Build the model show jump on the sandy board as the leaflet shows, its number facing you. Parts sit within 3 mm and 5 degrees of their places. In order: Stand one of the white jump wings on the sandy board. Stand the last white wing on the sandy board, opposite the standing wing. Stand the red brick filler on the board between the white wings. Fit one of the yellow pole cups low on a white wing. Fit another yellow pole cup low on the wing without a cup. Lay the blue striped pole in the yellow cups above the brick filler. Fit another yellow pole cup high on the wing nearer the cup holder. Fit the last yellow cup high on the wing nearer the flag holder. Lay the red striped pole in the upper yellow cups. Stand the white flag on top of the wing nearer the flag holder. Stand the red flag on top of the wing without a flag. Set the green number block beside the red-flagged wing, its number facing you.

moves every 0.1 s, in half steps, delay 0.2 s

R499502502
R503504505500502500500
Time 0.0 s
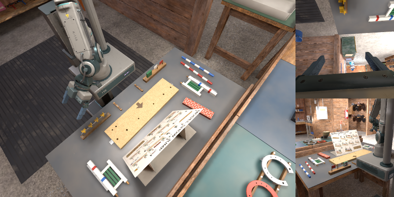C560 R403661330448567447573502432110e411562424

R513506513500506500500
R531512525500510500500
R548518536500516500500
R566524549499522502500
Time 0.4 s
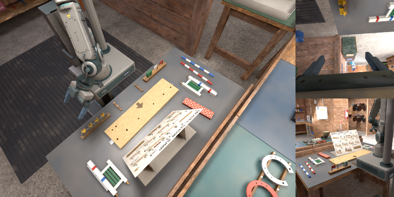C560 R405662332447567448571502430110e411562424

R578528559499526502500
R586532565499528502500
R589534565500530500500
R589534565500530500500
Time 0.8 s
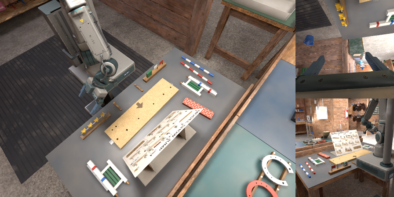C560 R420667342439566457560502420110e415562416

R591534566500530500500
R589534568500530500500
R591534566500530500500
R591534566498530499500
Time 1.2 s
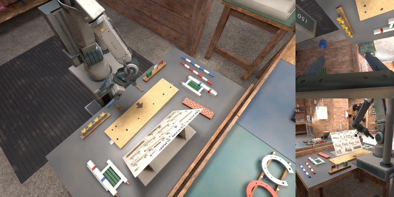C560 R438673355431566470542502409110e426565402

R592534567498530499500
R592534567500530500500
R593534566500530500500e585558446
R593534566500530500500
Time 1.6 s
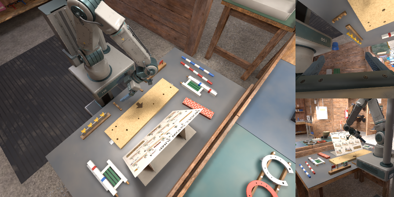C560 R457680369426565484522502403110e441571391

R593534566498530499500
R593536566498532499500
R593536566500532500500
R592536565500530500500
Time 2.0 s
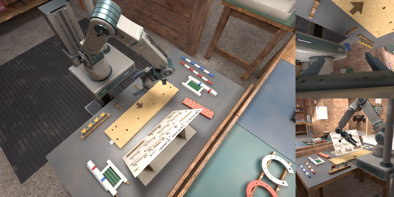C560 R476686382424565499502501400110e457581384

R593534566498530499500
R593534566498530499500
R595534564500530497500
R595536564500530497500
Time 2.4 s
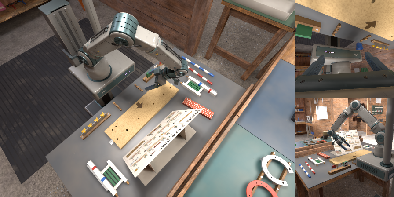C560 R495692396425565515481501402110e471593383

R596536566498530499500
R596536566500530500500e560584505
R596536566498532499500e558586508
R595534564498532499500
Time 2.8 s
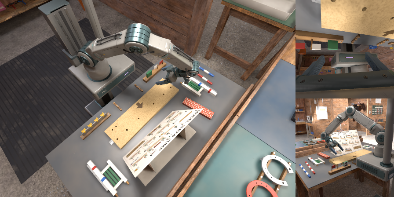C560 R512698407429565528464501407110e483605385

R595534564498530499500
R592536562498528499500
R584540558498528499500
R568538550498524499500
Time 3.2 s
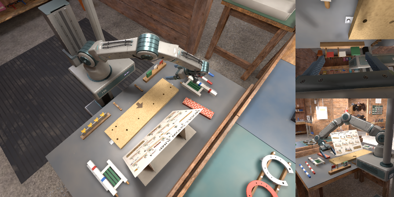C560 R534705423437564543443500418110e493619389

R548536542500518497500
R526530529500512497500
R507524516
R499514507
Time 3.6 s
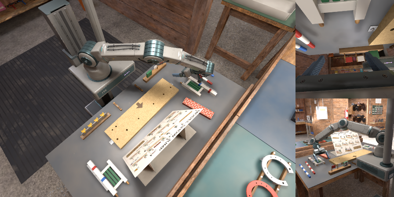C560 R547712432444564552432500427110e500632395

hold
hold
hold
hold
hold
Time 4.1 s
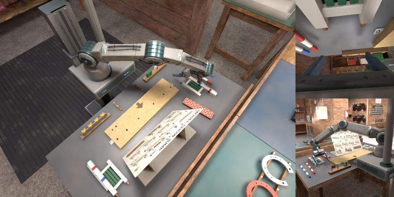C560 R547715434445565553431500428110e501634396

R494502501
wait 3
B501500500
B509500500
B523500500
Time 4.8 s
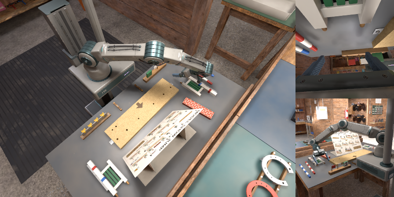C560 R547715434445565553431500428110e500634396

B539500500
B552500500
B559500500
B563500500
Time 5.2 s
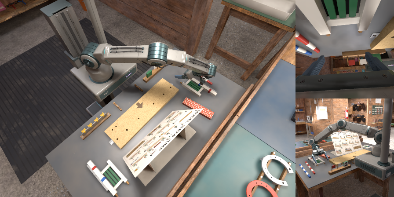C560 R551715430445565553431500428110e506634390

B562500499
B554500500
B542500500
B528500500
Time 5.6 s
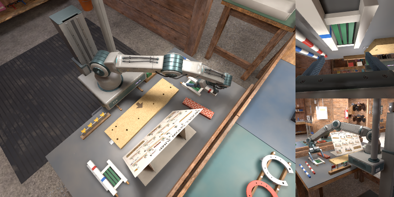C560 R570715411445565553431500428110e525637373

B513500500
hold
hold
hold
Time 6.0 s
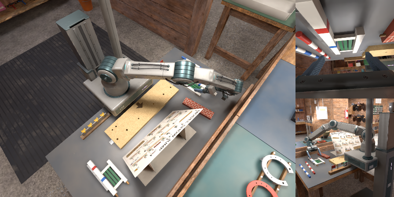C560 R580715402445565553431500428110e534637364

hold
hold
hold
R497504503
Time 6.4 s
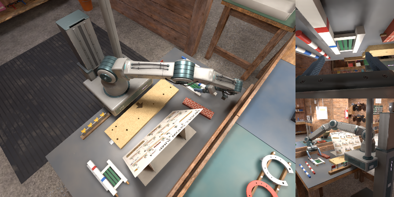C560 R579715403445565553431500428110e534637365

R495510506
R490516510
R486522514
R485526516501500498500
R486526517
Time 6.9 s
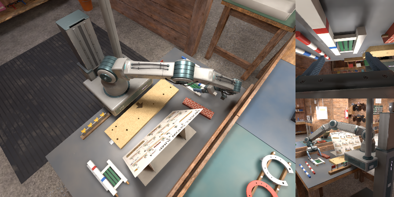C560 R578717404445565553431500428110e534637365

R487526513
R488524511
R490524510
R491520508
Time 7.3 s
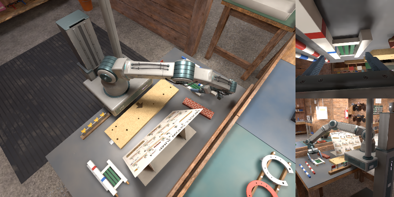C560 R576721407445565553431501428110e534637365

R493516505
R495510503
hold
hold
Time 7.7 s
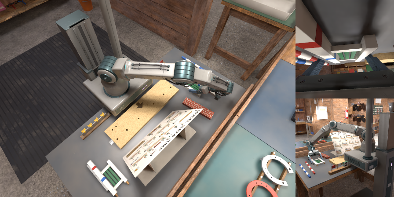C560 R574726408445565553431501428110e534638365

hold
R500500500
hold
R502500501
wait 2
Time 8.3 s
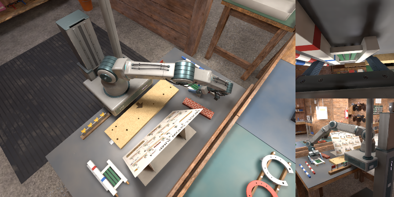C560 R574727409445565553431501428110e534639365

hold
R501500498500500500460
R501500498500500500460
R500500500500498500460
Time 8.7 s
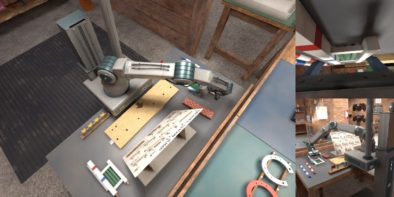C560 R574727409445565553431501428109e535639365

R500500500500498500490
R500498500500500500490
R500496500500500500490
R500490500
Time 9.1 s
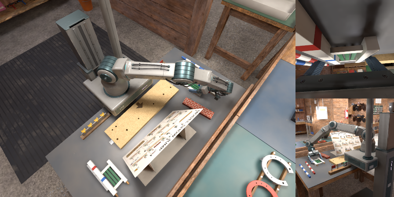C560 R574727409445565553431501427105e535639366

R501480498
R503472497
R510462488
R519456480
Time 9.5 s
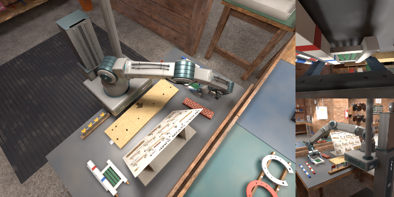C560 R574724409445565553431501427105e534638366

R532448470
R540446463
R542448462
R537456463
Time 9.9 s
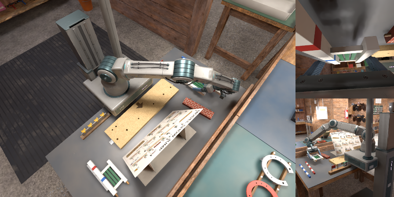C560 R579715404445565553431501427105e534636365

R527468473
R517478483
R508488491
hold
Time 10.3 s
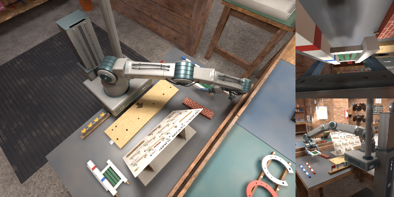C560 R586707398445565553431501427105e535639366

hold
R500500500
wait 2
B496500500
B487500500
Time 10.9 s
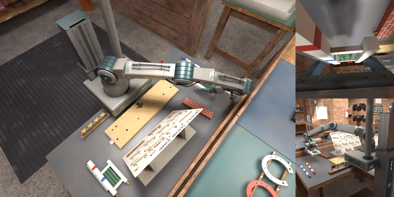C560 R586706397445565553431501427105e535641366

B473500500
B459500500
B447500500
B438500500
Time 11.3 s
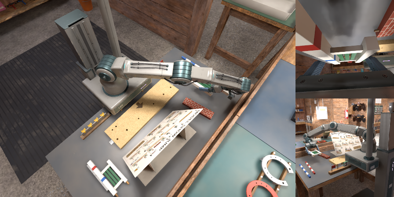C560 R583706400445565553431501427105e532641369

B434500500
B434500500
B438500500
B445500500
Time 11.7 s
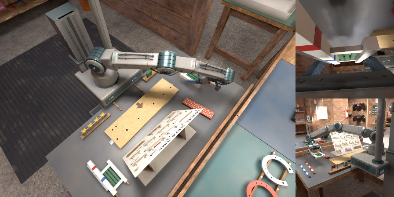C560 R566706416445565553431501427105e514641385

B455500500
B468500501
B482500501
hold
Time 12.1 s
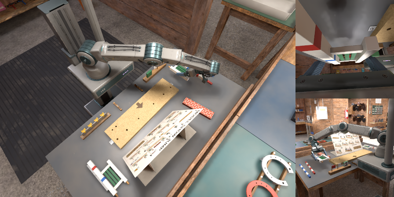C560 R550706431445564553431501427105e498638401

hold
hold
hold
hold
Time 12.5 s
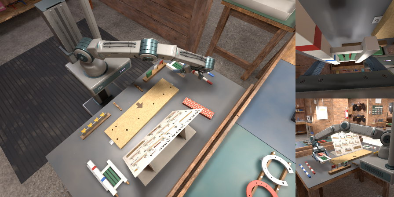C560 R546706435445565553431501427105e494637404

R486500491497500497500
R476500478494500492500
R460496460489500486500
R449496443484500482500
